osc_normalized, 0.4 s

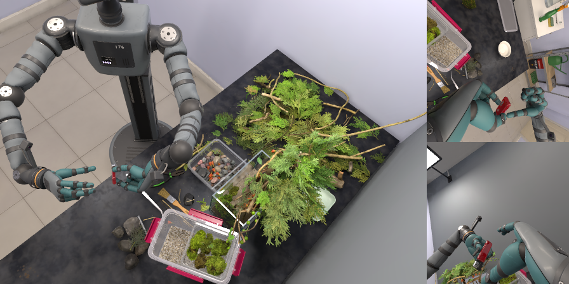R 569 -7 1137, -22 97 -11, 75 24 62, 96, tips 15 -12 123, 23 106 124, 6 106 125, -10 40 66, -22 39 60. L 559 66 1135, -23 -95 -21, -57 -5 82, 11, tips 15 -27 124, 15 -62 126, 7 -45 63, -10 -43 56, -22 -42 51. Camera 925 277 2042, -48 7 -88, -1 100 8

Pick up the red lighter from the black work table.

[-0.065, 0.256, -0.024, 0.029, -0.049, -0.021, -1.00, 0.000, 0.000, 0.000, 0.000, 0.000, 0.000, 0.000, 0.000, 0.000, 0.000, 0.000, 0.000, 0.000, 0.000, 0.000, 0.000, -0.003, 0.002, 0.000, 0.000, 0.000, 1.00, 0.000, 0.000, 0.000, 0.000, 0.000, 0.000, 0.000, 0.000, 0.000, 0.000, 0.000, 0.000, 0.000, 0.000, 0.000]
